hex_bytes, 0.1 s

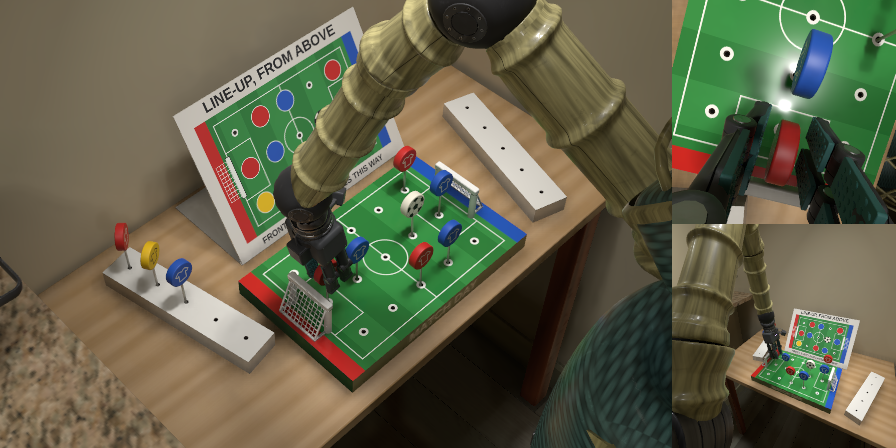R -8 1342 1045, 16 98 15, 70 0 -72, 35. Camera 1462, 0 76 65, 100 0 0

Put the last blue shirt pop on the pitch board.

8078077C4800800800AED
